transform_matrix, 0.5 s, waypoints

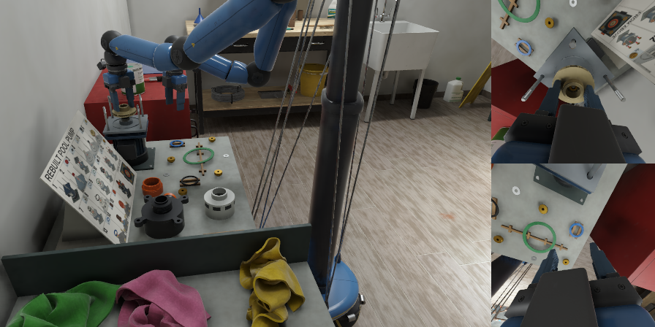R 489 -175 193, 8 2 -100, 78 -63 5, 63. L 638 -45 228, 0 0 -100, 63 78 0, 47. Base. Camera 49 1148 724, 10 -86 -50, -99 -12 1
right matrix: 0.623 0.779 0.076 0.489 0.780 -0.625 0.016 -0.175 0.060 0.049 -0.997 0.193; gripper: 0.063
left matrix: -0.778 0.628 -0.002 0.638 0.628 0.778 -0.004 -0.045 -0.001 -0.004 -1.000 0.228; gripper: 0.047
base: 0.000 0.000 0.000

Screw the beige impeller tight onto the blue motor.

right matrix: 0.623 0.779 0.076 0.489 0.780 -0.625 0.016 -0.174 0.060 0.049 -0.997 0.192
left matrix: -0.775 0.632 -0.002 0.637 0.632 0.775 -0.003 -0.046 -0.001 -0.004 -1.000 0.227; gripper: 0.033
